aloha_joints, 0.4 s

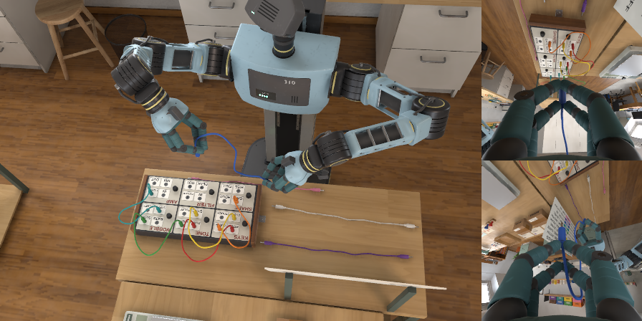R joints 137 28 -95 53 139 -93 -119, 511 -104 494, 23 61 -76, -94 35 0, 1, tips 19 -8 131, 19 10 131, -19 6 130, -19 -6 130. L joints 125 49 -98 101 -47 65 65, 470 62 313, 15 -65 -74, 97 23 0, 0, tips 19 4 131, 19 -7 132, -19 -8 130, -19 10 130. Torso joints 645. Base. Camera 978 199 1383, -45 -19 -87, -26 96 -8
[2.181, 0.852, -1.715, 1.756, -0.818, 1.135, 1.128, 0.00, 0.019, 0.004, 0.131, 0.019, -0.007, 0.132, -0.019, -0.008, 0.130, -0.019, 0.010, 0.130, 2.389, 0.492, -1.658, 0.930, 2.423, -1.624, -2.072, 0.01, 0.019, -0.008, 0.131, 0.019, 0.010, 0.131, -0.019, 0.006, 0.130, -0.019, -0.006, 0.130, 0.645, 0.000, 0.000, 0.000]

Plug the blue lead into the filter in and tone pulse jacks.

[2.102, 0.623, -1.742, 1.779, -0.877, 0.929, 1.190, 0.00, 0.018, -0.005, 0.126, 0.019, 0.007, 0.124, -0.019, 0.003, 0.125, -0.019, 0.000, 0.126, 2.495, 0.360, -1.643, 0.629, 2.435, -1.830, -2.078, 0.00, 0.019, 0.002, 0.127, 0.019, -0.005, 0.125, -0.019, -0.005, 0.124, -0.019, 0.005, 0.125, 0.646, 0.000, 0.000, 0.000]
